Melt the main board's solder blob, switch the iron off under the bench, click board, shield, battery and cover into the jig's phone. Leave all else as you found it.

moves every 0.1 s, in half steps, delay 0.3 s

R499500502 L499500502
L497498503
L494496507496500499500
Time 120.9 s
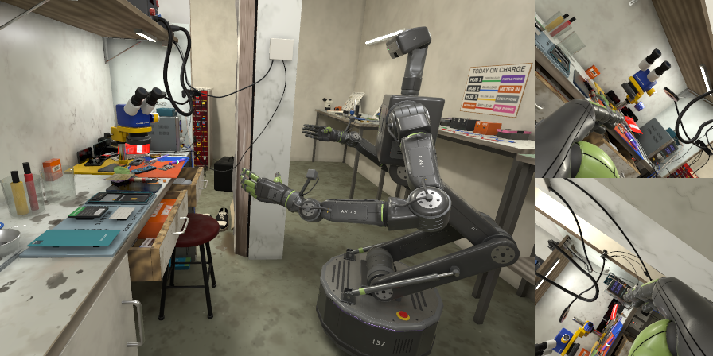C518 R564554614423486437437495578096t515488623i521606624m504606625r487607622l472604602e679597599 L504574480473484595595513529096t515512623i521394624m504394625r487393622l472396602e607572414

R498500501 L487490515492498500500
L481484524487496503500
L474478532482496503500e474498503
L472472540476496504500e466492501
L471466544470496504500e464490502
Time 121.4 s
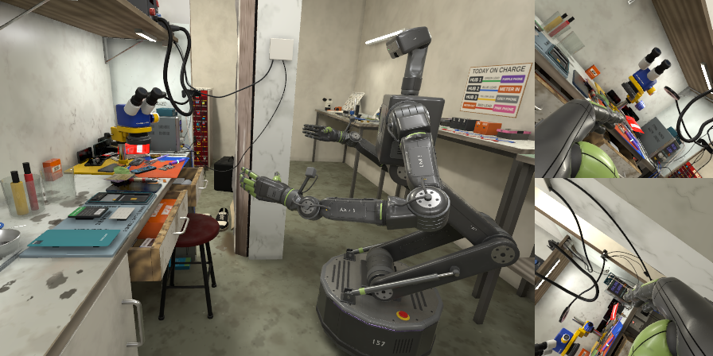C518 R564554614423486437437495578096t515488623i521606624m504606625r487607622l472604602e679597599 L502573482472487595595513529096t515512623i521394624m504394625r487393622l472396602e606572414

L474462549466496503500e460490503
L477460552462496504500e458486503
L485460552455498504500e455484504
L494460550451502505500e455480504
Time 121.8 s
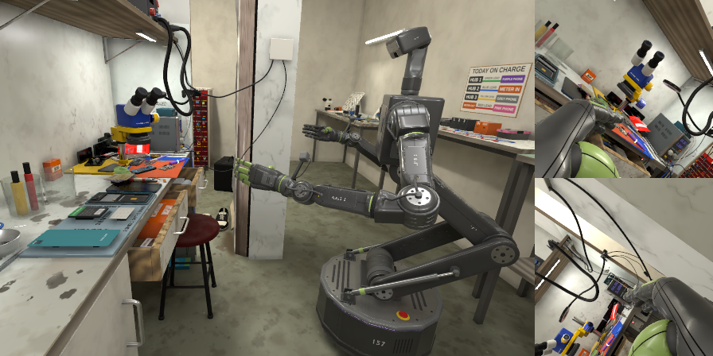C518 R564554614423486437437495578096t515488623i521606624m504606625r487607622l472604602e678597599 L497568490470503595593521529096t515512623i521394624m504394625r487393622l472396602e599571415

L503464547446504506500e455476504
L514466539442504506500e456470502
L523468529440506508500e458468501
L529474521438508507500e460466501
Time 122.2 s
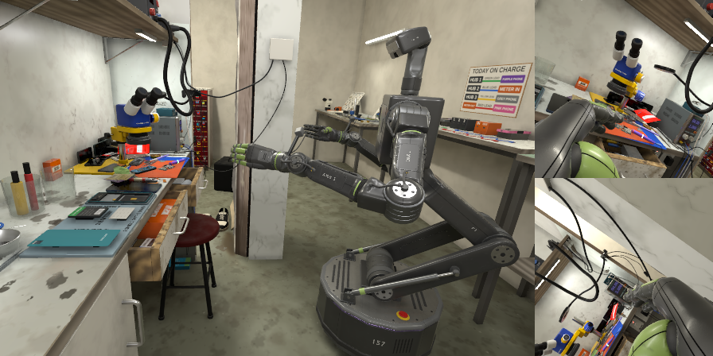C518 R564554614423486437437495578096t515488623i521606624m504606625r487607622l472604602e678597599 L494561500468532589592533521096t515512623i521394624m504394625r487393622l472396602e589568416

L535478510438508507500e465464500
L537482500440510506500e468464501
L540486491443510505500e476466497
L538488484446508506500e479470500
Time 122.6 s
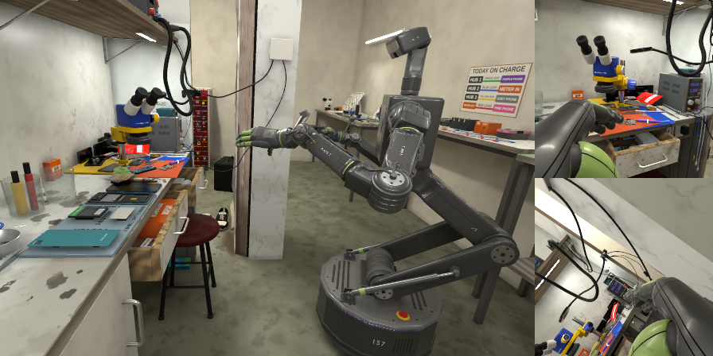C518 R564554614423486437437495578096t515488623i521606624m504606625r487607622l472604602e678597599 L499556506469570565590544496096t515512623i521394624m504394625r487393622l472396602e578559417

L535490481451508505500e482472499
L531490480458508503500e486474498
L526492480464506502500e487480503
L521494483473504501500
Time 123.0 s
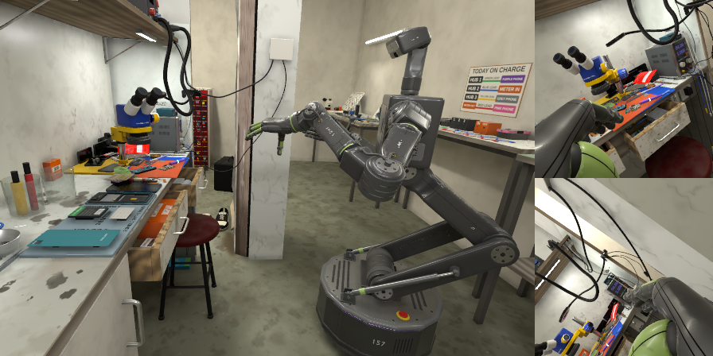C518 R564554614423486437437495578096t515488623i521606624m504606625r487607622l472604602e678597599 L508554502468589533587542472096t515512623i521394624m504394625r487393622l472396602e574552416

L513496489482502499500
L505496495
L500498500498500501500
hold
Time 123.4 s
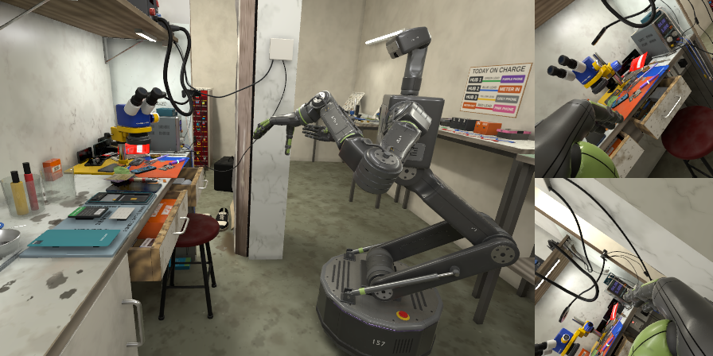C518 R564554614423486437437495578096t515488623i521606624m504606625r487607622l472604602e678597599 L513553498467594513585535460096t515512623i521394624m504394625r487393622l472396602e572549416

hold
L499500502
hold
hold
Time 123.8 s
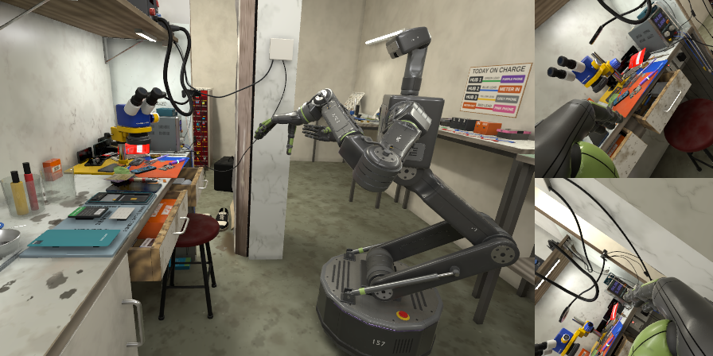C518 R564554614423486437437495578096t515488623i521606624m504606625r487607622l472604602e678597599 L514552496467594509584534458096t515512623i521394624m504394625r487393622l472396602e572549416

hold
L499500504
hold
hold
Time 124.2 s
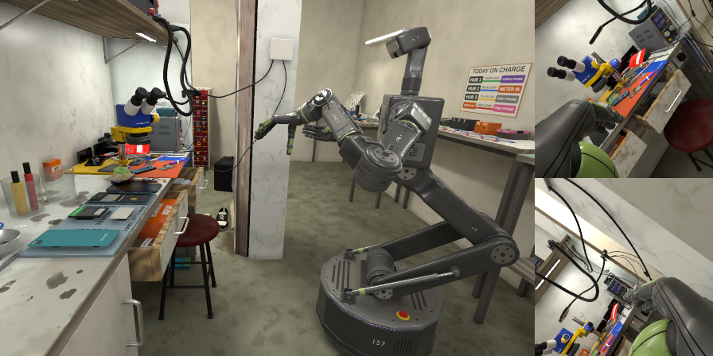C518 R564554614423486437437495578096t515488623i521606624m504606625r487607622l472604602e678597599 L514552497467594509584534458096t515512623i521394624m504394625r487393622l472396602e572549416

hold
hold
Ri501500500r500495501
Rm501500500r500472499l501485506
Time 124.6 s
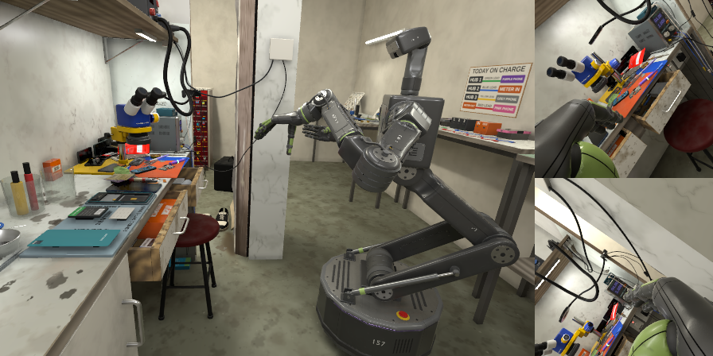C518 R564554614423486437437495578096t515488623i521606624m504606625r487607622l472604602e678597599 L514552497467594509584534458096t515512623i521394624m504394625r487393622l472396602e571549417

Ri502500500m502500500r501440477l505454502
Rr502443452l507438477
Rr505469448l506455454
Rr502494470l504484459
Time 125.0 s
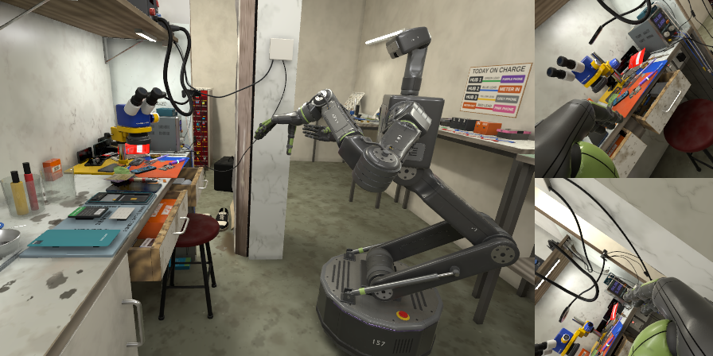C518 R564554614423486437437495578096t515488623i522605624m505606625r487586622l473594607e678597599 L514552497467594509584534458096t515512623i521394624m504394625r487393622l472396602e571549417

Rr500500493
Rr500500498l501500497
Rr500500498l501500498
Lm500501500
